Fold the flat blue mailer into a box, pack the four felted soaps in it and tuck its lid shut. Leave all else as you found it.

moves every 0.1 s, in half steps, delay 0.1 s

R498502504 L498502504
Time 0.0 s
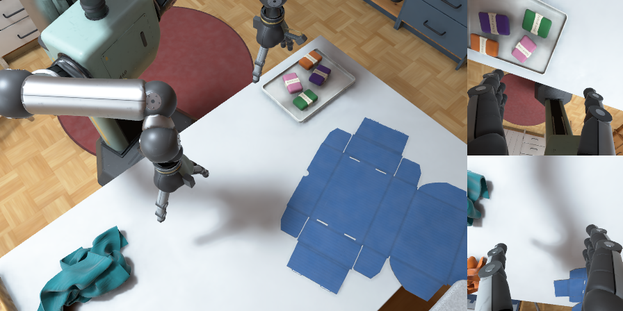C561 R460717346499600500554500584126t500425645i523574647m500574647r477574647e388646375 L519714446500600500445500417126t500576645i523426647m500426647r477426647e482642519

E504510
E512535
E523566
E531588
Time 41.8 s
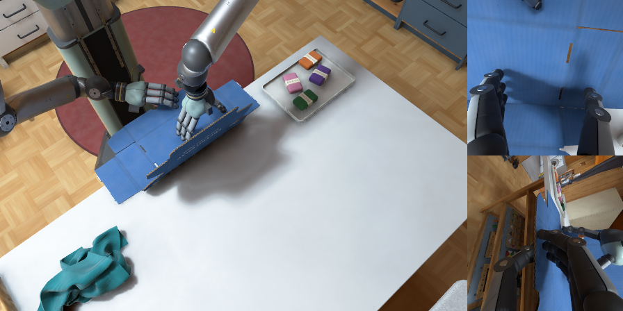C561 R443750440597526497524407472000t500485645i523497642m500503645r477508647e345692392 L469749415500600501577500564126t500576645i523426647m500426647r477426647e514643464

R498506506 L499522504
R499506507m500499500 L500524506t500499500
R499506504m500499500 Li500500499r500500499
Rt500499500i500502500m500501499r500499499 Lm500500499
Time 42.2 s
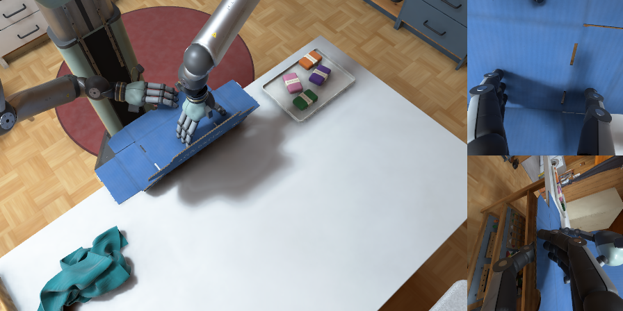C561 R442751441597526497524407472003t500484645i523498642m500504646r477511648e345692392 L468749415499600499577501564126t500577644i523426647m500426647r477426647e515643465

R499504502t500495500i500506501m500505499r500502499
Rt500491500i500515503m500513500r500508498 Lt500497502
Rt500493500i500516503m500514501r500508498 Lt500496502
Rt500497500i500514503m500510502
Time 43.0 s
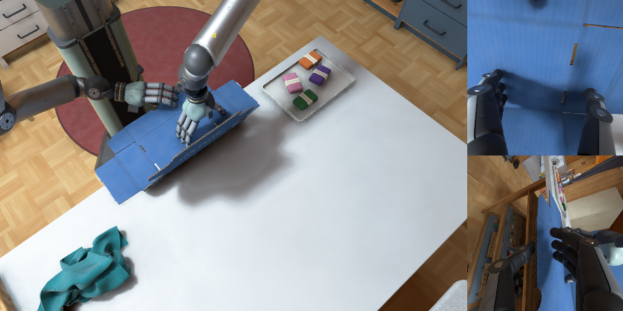C561 R442751441596527497525407473025t500477645i523519646m500520647r477520647e344692392 L468749415499600500577501564126t500577644i523425646m500426646r477426646e515644465

R494500495491492514500t500498500i500505500m500504500r500503500 Lr500500501
R488498487486490520500t500499500i500503500m500502500r500502500e480466449 Lt500495502
R480496483485488521500t500496500i500505500m500505500r500505500e474460444
R473494480485488521500t500499500i500501500m500501500r500502500e480454436 Lt500494503
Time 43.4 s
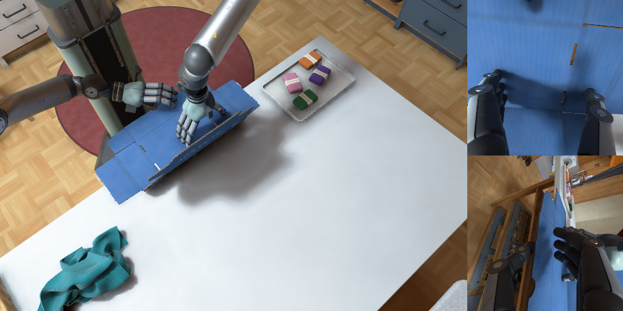C561 R440751439593537500537409481029t500476645i523522646m500522647r477522647e342689387 L469749415500600499577501564126t500577644i523425646m500425647r477425647e515643465

R471494473485488521500t500496500i500504500m500504500r500504500
R466494469485488521500t500498500i500501500m500501500r500501500e473444438 Lt500493503i500501501
R463492466485488524500t500495500i500505500m500505500r500504500e469440440
R465492468485488521500t500494500i500506500m500506500r500505500e478440442 Lm500501501
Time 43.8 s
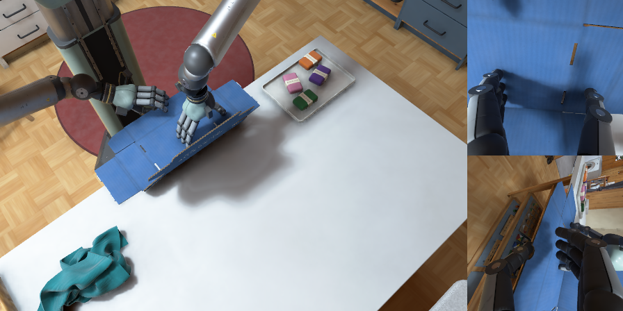C561 R431749431584555503555416498036t500472645i523526646m500526647r477526647e334678375 L469749415500600499577501564126t500577644i523425647m500425647r477426647e515643465

R479496482491492514500t500494500m500505500 Lt500493503r500501500
R493500496t500495500i500503500 Li500502500
R500500503500500500500 Lm500502500
Lr500501500
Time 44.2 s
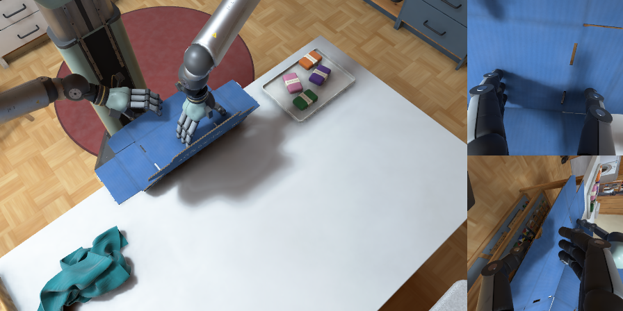C561 R428748428580560504559420503046t500466645i523531647m500531647r477530647e333675372 L468749415500600499577501564126t500577644i523426646m500426647r477426647e515643465

R502498504
R506478502496496499500e486480486 L500520506t500492503
R509456502488490498500e477472481 L500518506t500491504
R506452502483484499500t500501500 Li500502501
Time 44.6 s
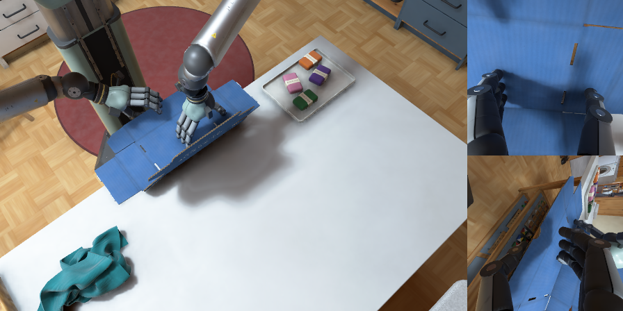C561 R429745428580559504559419506049t500464645i523531647m500531647r477530647e331674372 L468749415500600500577500564126t500577644i523426646m500426646r477426646e515644465

R507456504481480497500t500503500
R507464504481476497500t500505499 L500518506
R505472504481474497500t500506499 Lm500502501
R507478498481474497500t500507499 Lt500491503
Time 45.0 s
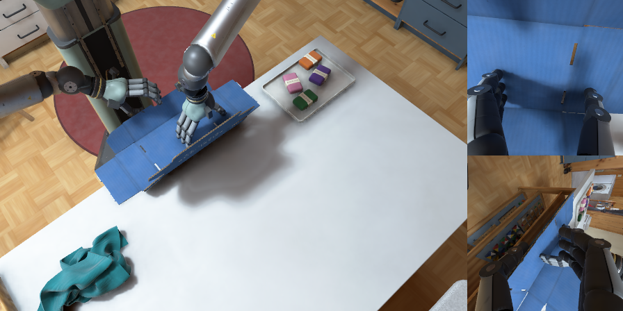C561 R430736428580559510554421529050t500463645i523531647m500531647r477530647e329668367 L468749414500600500577500564126t500576645i523425646m500426646r477426646e514644464

R510484495483474496500t500508499 Li500502502
R511486493483474496500 Lt500491503i500503502
R512486489483474496500t500509499
R516488484483472496500t500509499e519444459 Lr500502501
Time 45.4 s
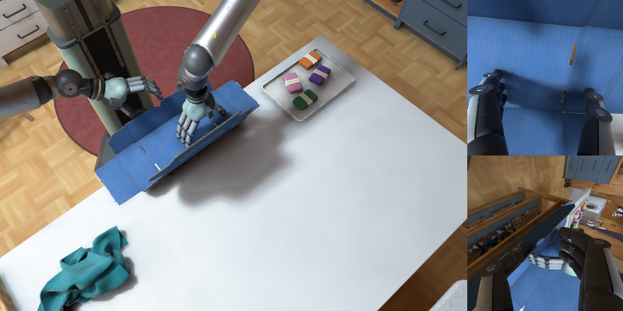C561 R432732426579558518544424548048t500465645i523531647m500531647r477530647e329661362 L469749414500600500577500564126t500576645i523425647m500425646r477425646e515643465

R520494480484472494500e524444460
R523500475484472494500t500507499e525448464 Lm500503502
R526508469483474496500t500505499
R532522462483474499500t500502499 Lt500491504
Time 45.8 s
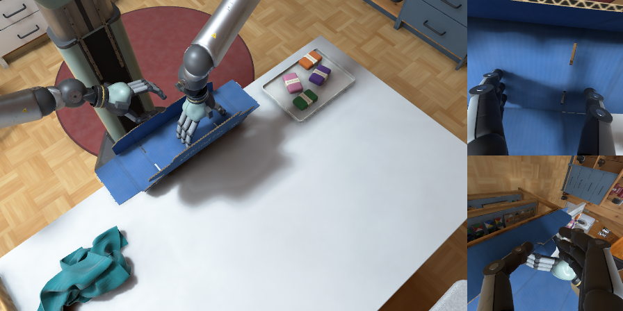C561 R435731422577558527532429563041t500472644i523531647m500531647r477530647e332655357 L469749414500600500577500564126t500576645i523425647m500425646r477425646e515643465

R533530460486474501500 Li500504501
R523524472490484502500t500497501 Lr500502501
Rt500495501 Lm500503501
Rt500493502 Lt500490503
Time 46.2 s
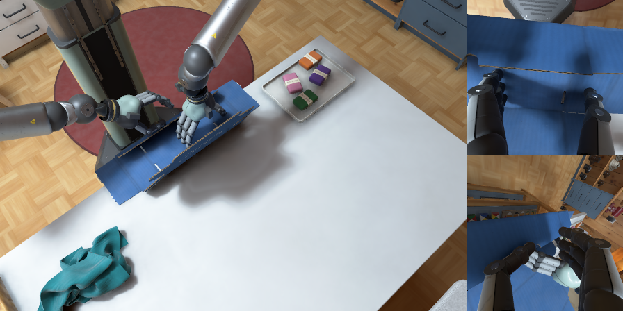C561 R440735416573560533522434572038t500475643i523531647m500531647r477530647e338650353 L469749414500600500577500564126t500576645i523426646m500426647r477426646e515643465

Rt500492502 Lr500502501
R503506497t500491502
Rt500491501 Li500504502m500504501
Rt500491501 Lt500490504
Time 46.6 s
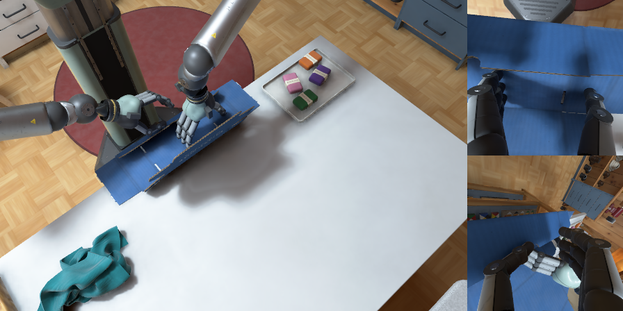C561 R440735416573560533522434572041t500471644i523531647m500531647r477530647e338650353 L469749414500600500577500564126t500576644i523425646m500425647r477426646e515644465

Rt500490501
hold
Rt500490501
Rt500490501
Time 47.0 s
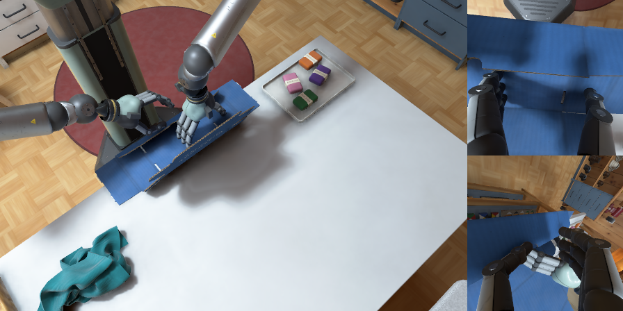C561 R440735416573560533522434572043t500470644i523531647m500531647r477530647e338650353 L469749414500600500577500564126t500576645i523426647m500426646r477426646e515644465

Rt500490501 Li500505502r500503502
Rt500490501
R497506500500504500500 Lm500504502
R486494517506514500500t500490502 Lt500489505r500503501
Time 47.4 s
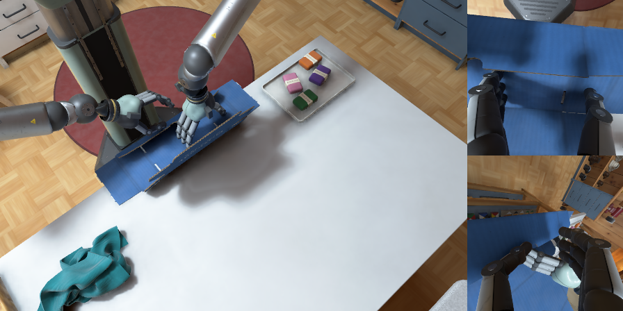C561 R440734417573560532522434572045t500468644i523531647m500531647r477530647e338650353 L469749414500600499577501564126t500576645i523426647m500426646r477426647e515644465

R472482534511524499500
R468486541516528500500t500493501e474516515
R469498537516530503500t500496500
R471510525517530504500t500498500
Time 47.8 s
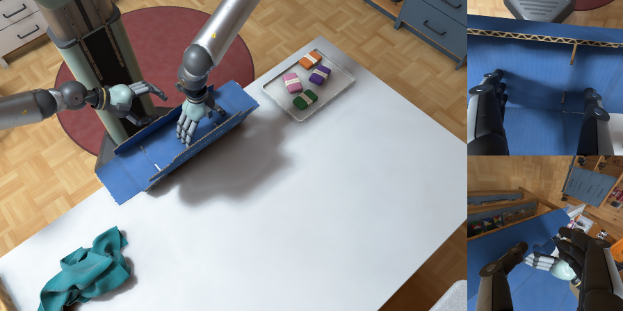C561 R435731422578558525533428561052t500461646i523531647m500531647r477530647e332654357 L468749414500600499577500564126t500576645i523426647m500426647r477426647e515643465

R466516513517530504500t500501500
R452512498513522503500t500505500e446494517 Lt500489503i500504501r500502500
R438508490509514502500t500501499i500502500m500502500r500502500e432472513
R435504484505506497500t500504499
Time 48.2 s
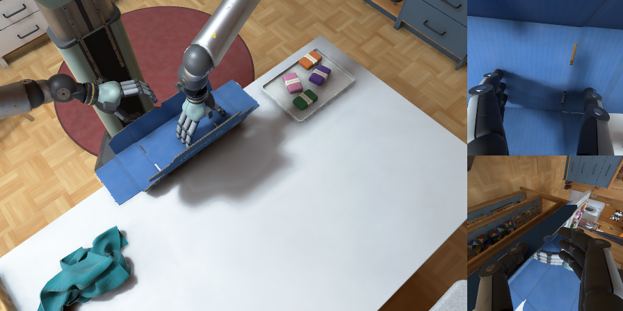C561 R425732423580558517546424546051t500462646i523531647m500531647r477530647e324659362 L468749414500600500577500564126t500576645i523426647m500426647r477426647e514643465

R439502483504498493500t500501499i500504500m500504500r500504500
R447502482505494491500i500504500m500504500r500504500 Lm500504501
R455504483505494491500i500503500m500503500 Lt500488504i500505502
R460506485505492491500t500497500i500504500m500504500r500505500
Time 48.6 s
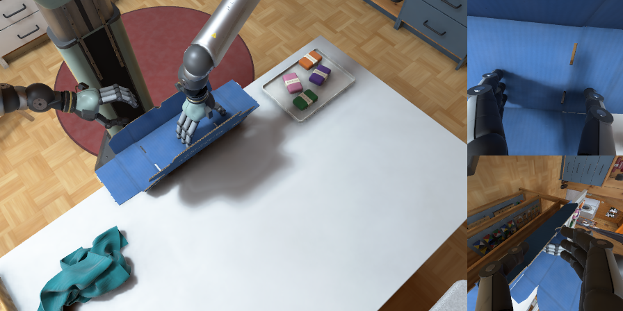C561 R413732418582553519542420543053t500464645i523534646m500534647r477534647e310651365 L469749414500600500577500564126t500576644i523426646m500426646r477426646e515643465

R465508486505492491500t500499500i500502500m500501500r500502500
R474512481511492496500t500495500i500504500m500504500r500504500 Lr500503502
R482518475516490503500t500498500i500501500m500501500r500501500
R491526467521486510500t500495500i500504500m500505500r500504500 Lm500504502
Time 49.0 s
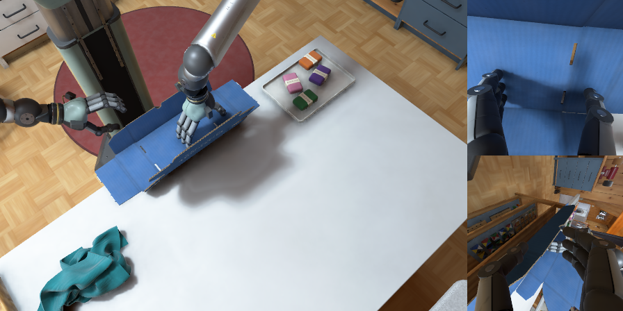C561 R406734413583548529536415539059t500461645i523538646m500538647r477538647e305643365 L469749414500600500577500564126t500576644i523426646m500426646r477426646e514643465

R498530465524486515500t500495500i500505500m500505500r500505500
R504520477515492510500t500495500m500505500 Lt500488505
R504508493
hold
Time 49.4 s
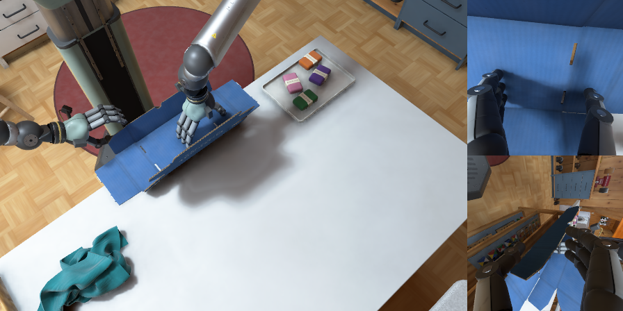C561 R405738408577549540539413531068t500456645i523542646m500542647r477542647e307641363 L469749414500600500577500564126t500576645i523426646m500426647r477426647e515643465

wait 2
Li500506503m500505502
hold
R503504503
Lr500503501
hold
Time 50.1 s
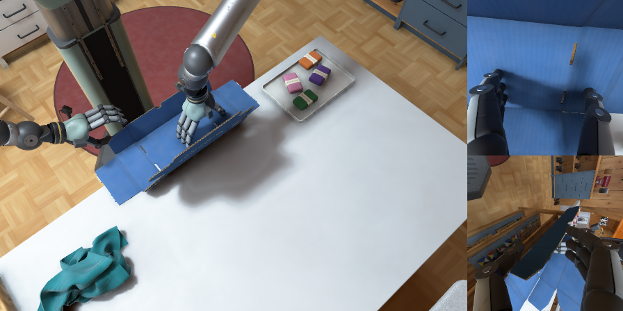C561 R405738408577549540539413532069t500456645i523542646m500543647r477542647e307641363 L469749414500600500577500564126t500576645i523426647m500426647r477426647e515643465

hold
R513492469 Lt500488504
R527482437500498500500 Li500506502
R547480435
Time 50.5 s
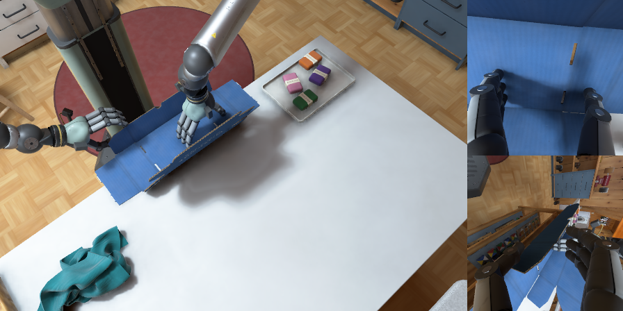C561 R407737403577549540539413532069t500456645i523542646m500543647r477542647e307640363 L469749414500600500577500564126t500576645i523426647m500426647r477426647e515643465

R564482455 Lr500503500
R576484481
R580488507 Li500505501
R571494536501500498500 Lr500503501
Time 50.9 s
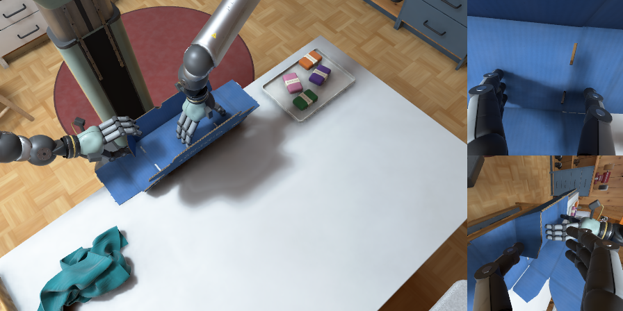C561 R423733395577549541539413532070t500455645i523542646m500543647r477542647e315641358 L468749414500600500577500564126t500576645i523426647m500426647r477426646e515643465

R556500558503500497500i500498500m500498500r500499500e561534483 Lm500504501
R533514570505500494500t500503500i500499500m500499500
R515524573506500492500t500509500i500496500m500496500r500496500
R501520548505500494500t500515498i500493499m500493499r500493499 Li500506502r500503502
